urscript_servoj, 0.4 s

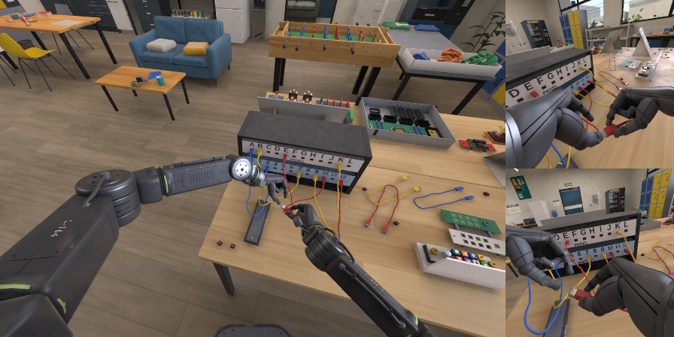R joints -5 31 -33 118 -19 -51 113, 468 -127 155, 50 57 -65, 76 -65 0, 3, tips 12 28 104, 13 49 106, 6 38 52, -9 35 47, -18 35 42. L joints 67 18 -93 75 101 -33 6, 499 -97 186, -39 -37 -84, -69 73 0, 12, tips 13 -22 105, 13 -56 105, 6 -37 61, -9 -35 54, -18 -34 48. Torso joints 924. Base. Head 0 48. Camera 133 -1 743, 67 0 -75, 0 -100 0
servoj([-0.0804, 0.5400, -0.5821, 2.0561, -0.3322, -0.8822, 1.9770]) # right
rq_move(244) # right
set_thumb([0.012, 0.028, 0.104]) # right
set_index([0.013, 0.049, 0.106]) # right
set_middle([0.006, 0.038, 0.052]) # right
set_ring([-0.009, 0.035, 0.047]) # right
set_little([-0.018, 0.035, 0.042]) # right
servoj([1.1676, 0.3102, -1.6293, 1.3145, 1.7582, -0.5715, 0.1082]) # left
rq_move(218) # left
set_thumb([0.013, -0.022, 0.105]) # left
set_index([0.013, -0.056, 0.105]) # left
set_middle([0.006, -0.037, 0.061]) # left
set_ring([-0.009, -0.035, 0.054]) # left
set_little([-0.018, -0.034, 0.048]) # left
set_torso([0.924])
set_base([0.000, 0.000, 0.0000])
set_head([-0.0005, 0.8394])

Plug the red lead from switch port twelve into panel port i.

rq_move(255) # right
set_thumb([0.014, 0.038, 0.101]) # right
set_index([0.015, 0.037, 0.101]) # right
servoj([1.2406, 0.3528, -1.6072, 1.3380, 1.8260, -0.6363, 0.0927]) # left
set_index([0.012, -0.056, 0.105]) # left
set_middle([0.006, -0.037, 0.062]) # left
set_ring([-0.008, -0.034, 0.056]) # left
set_little([-0.018, -0.034, 0.049]) # left
set_base([0.000, 0.000, 0.0003])
